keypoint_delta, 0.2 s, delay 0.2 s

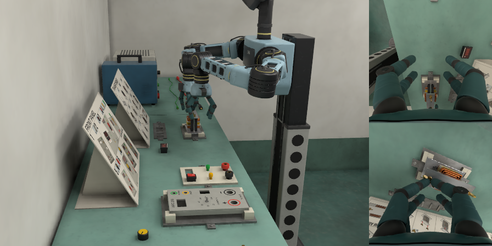R 25 521 1820, 0 100 1, 45 1 -89, 1, tips 19 -9 131, 19 8 131, -19 20 131, -19 -20 131. L 69 474 1555, 0 100 0, -100 0 -9, 55, tips 19 36 131, 19 -35 131, -19 -35 131, -19 36 131. Base. Camera 635, 0 31 95, 100 -1 0

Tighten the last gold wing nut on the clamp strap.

R499502505502501495495501502t501496502i500495498m500500500r500500500 L500500500495500500504500501t500500500i500500500m500500500r500501500 B500500500
